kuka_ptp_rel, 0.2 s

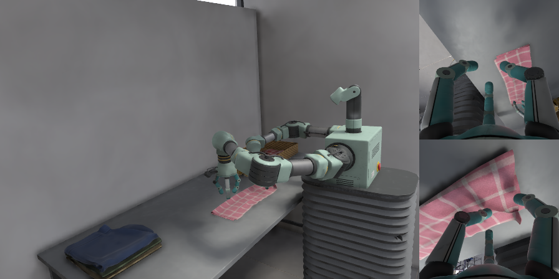R joints 93 8 -101 77 -110 104 6, 504 -4 813, -15 -4 -99, -86 -48 16, 62, tips 0 -2 144, 49 28 147, -50 29 147. L joints 121 73 -108 105 -115 116 1, 424 424 950, 4 -8 -100, 99 14 3, 46, tips 0 31 147, 27 -16 147, -27 -16 147. Torso joints 251. Base. Camera -318 1409 1492, 62 -75 -24, -78 -62 -8

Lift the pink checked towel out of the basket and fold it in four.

R: PTP_REL {A1 -1.24, A2 -0.55, A3 -0.40, A4 -0.97, A5 -0.42, A6 -1.04, A7 0.14}
R: GRIP(61.9)
L: GRIP(46.2)
